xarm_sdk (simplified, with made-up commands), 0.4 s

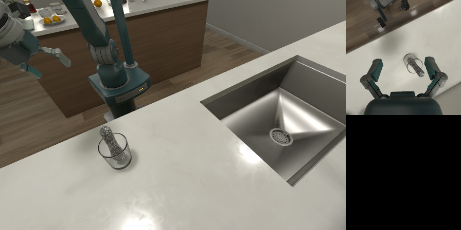R 379 -240 1178, -10 35 -93, 47 84 27, 70. Base. Camera 837 -242 1399, -52 42 -74, 65 76 -2
arm.set_servo_cartesian([379.2, -239.8, 1178.2, 164.1, -14.4, 154.6])
arm.set_gripper_position(848)
base.move(0.0, 0.0, 0.0)

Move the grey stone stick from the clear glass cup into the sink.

arm.set_servo_cartesian([410.0, -252.6, 1151.0, 156.9, -27.7, 138.3])
